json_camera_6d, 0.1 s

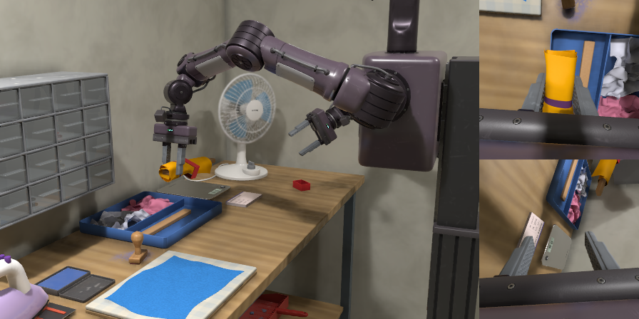R 188 -54 1784, -82 56 -14, -48 -80 -36, 66. L -180 27 1497, -8 99 9, -89 -11 44, 31. Base. Camera 1405, -1 -97 -24
{"right": {"position": [0.188, -0.054, 1.784], "rotation": [0.311, 0.227, -0.923, -0.482, -0.800, -0.359], "gripper": 0.066}, "left": {"position": [-0.180, 0.027, 1.497], "rotation": [-0.443, 0.044, -0.895, -0.893, -0.107, 0.437], "gripper": 0.031}, "base": [0.000, 0.000, 0.000]}

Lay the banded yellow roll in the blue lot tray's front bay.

{"right": {"position": [0.187, -0.053, 1.786], "rotation": [0.311, 0.225, -0.923, -0.482, -0.800, -0.357], "gripper": 0.066}, "left": {"position": [-0.181, 0.028, 1.499], "rotation": [-0.443, 0.043, -0.895, -0.893, -0.105, 0.437], "gripper": 0.026}, "base": [0.005, -0.004, -0.001]}
